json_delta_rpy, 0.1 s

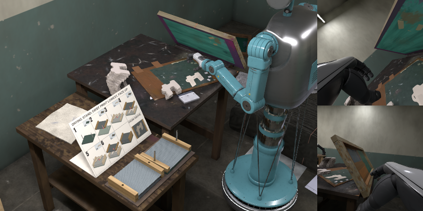R 241 -340 199, 42 61 -67, 90 -17 41, 96, tips 15 -12 123, 21 106 124, 4 106 125. L 497 100 246, 59 -16 -79, -76 20 -61, 40, tips 15 -19 124, 21 -74 125, 4 -74 125. Base. Camera -626 1825 1500, 50 -63 -60, -78 -63 1

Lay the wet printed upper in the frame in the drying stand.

{"base": {"forward": 4.5, "left": -14.9, "turn_left": -0.1}}
